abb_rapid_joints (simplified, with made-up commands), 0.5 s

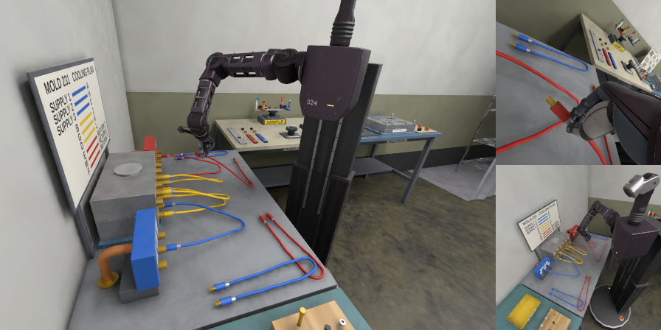R joints 45 89 -95 102 -104 75 0, 184 -478 120, 6 3 -100, -94 -33 -7, 4, tips 12 27 105, 20 43 106, 5 44 105, -8 36 47, -18 35 43. Torso joints 840. Base. Camera 909 234 572, -76 -49 -44, -57 82 7
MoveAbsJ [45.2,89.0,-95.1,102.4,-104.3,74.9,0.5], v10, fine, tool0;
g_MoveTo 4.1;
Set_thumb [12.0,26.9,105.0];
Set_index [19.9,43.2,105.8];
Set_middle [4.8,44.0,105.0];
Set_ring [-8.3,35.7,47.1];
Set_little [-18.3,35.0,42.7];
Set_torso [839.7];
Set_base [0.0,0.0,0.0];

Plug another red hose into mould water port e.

MoveAbsJ [61.0,76.5,-102.2,97.4,-114.4,81.2,-16.7], v300, fine, tool0;
g_MoveTo 0.0;
Set_thumb [14.4,49.8,96.4];
Set_index [17.2,31.6,101.0];
Set_middle [4.7,36.3,101.4];
Set_ring [-8.6,35.5,46.6];
Set_little [-18.0,35.0,42.6];
Set_torso [840.6];
